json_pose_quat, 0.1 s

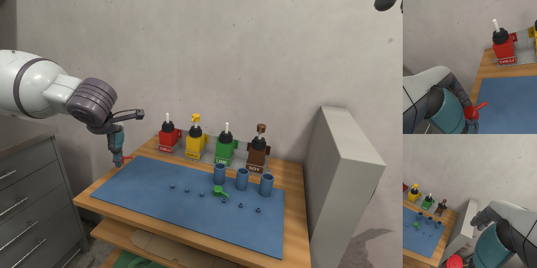R 520 -331 510, 0 0 -100, 100 0 0, 119, tips 21 -14 152, 30 130 154, 6 130 155. L 657 222 94, -1 1 -100, -71 -70 0, 11, tips 22 -37 153, 23 -81 154, 9 -55 80. Camera 255 -270 472, 80 40 -44, 46 -89 2
{"right": {"position": [0.520, -0.331, 0.510], "rotation": [0.000, 0.707, 0.707, 0.001], "gripper": 0.119, "thumb": [0.021, -0.014, 0.152], "index": [0.030, 0.130, 0.154], "middle": [0.006, 0.130, 0.155]}, "left": {"position": [0.657, 0.222, 0.094], "rotation": [0.001, -0.922, 0.387, 0.005], "gripper": 0.011, "thumb": [0.022, -0.037, 0.153], "index": [0.023, -0.081, 0.154], "middle": [0.009, -0.055, 0.080]}}

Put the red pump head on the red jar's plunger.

{"right": {"position": [0.520, -0.330, 0.509], "rotation": [-0.001, 0.707, 0.707, 0.001]}, "left": {"position": [0.689, 0.220, 0.119], "rotation": [-0.001, -0.855, 0.519, -0.001], "gripper": 0.000, "thumb": [0.022, -0.045, 0.151], "index": [0.024, -0.073, 0.152]}}
